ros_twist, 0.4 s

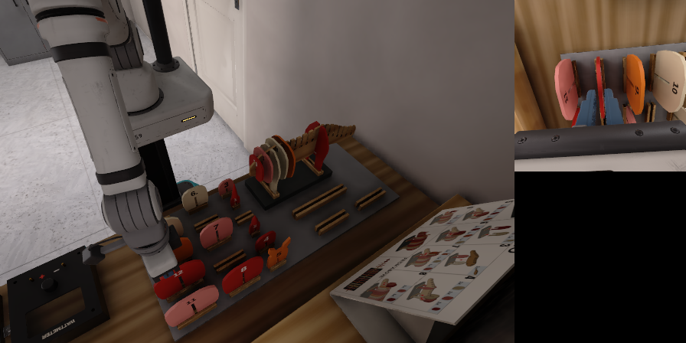R 551 -116 916, 0 1 -100, -100 1 0, 12. Base. Camera 853 -107 1495, -55 38 -74, 55 84 3

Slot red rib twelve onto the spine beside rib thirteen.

twist: {linear: {x: -0.001, y: 0.000, z: -0.009}, angular: {x: 0.00, y: 0.00, z: 0.00}}
gripper: {position: 0.012}
cmd_vel: {linear: {x: 0.000, y: 0.000}, angular: {z: 0.000}}
